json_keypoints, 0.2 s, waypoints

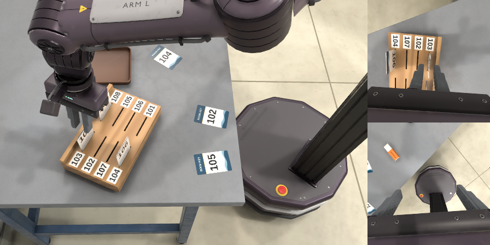R 372 55 210, 0 0 -100, 0 -100 0, 110. L 374 666 122, -5 16 -99, 96 29 0, 19. Camera 4 845 798, 27 -42 -87, -78 -63 6
{"right": {"points": [371.9, 55.5, 330.0, 371.7, 120.3, 209.9, 371.5, -9.7, 210.2]}, "left": {"points": [380.0, 646.4, 239.8, 392.8, 671.7, 121.6, 355.0, 660.4, 121.6]}}

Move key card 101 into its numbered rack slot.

{"right": {"points": [371.7, 55.4, 330.1, 371.6, 120.3, 210.0, 371.5, -9.7, 210.1]}, "left": {"points": [379.5, 645.8, 239.9, 392.4, 671.1, 121.7, 354.6, 659.8, 121.7]}}
